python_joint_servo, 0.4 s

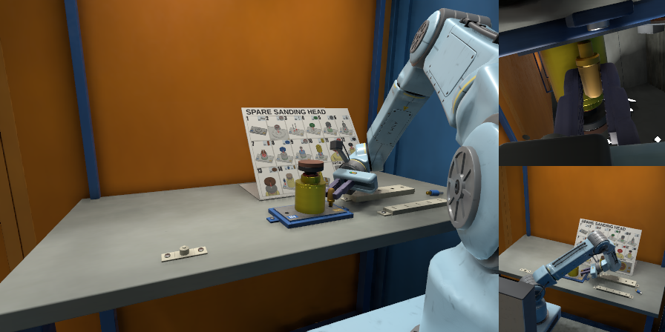R joints 44 57 21 93 -6 104 -1, 480 -118 47, -30 88 -36, -95 -32 1, 15. Torso joints 521. Camera -29 265 229, 93 -31 -18, -32 -95 -1
arm.servo_j([0.776, 1.000, 0.365, 1.625, -0.113, 1.820, -0.010])
arm.gripper.move(0.015)
torso.move(0.521)

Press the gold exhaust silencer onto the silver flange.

arm.servo_j([0.774, 1.016, 0.360, 1.618, -0.113, 1.812, -0.013])
arm.gripper.move(0.000)
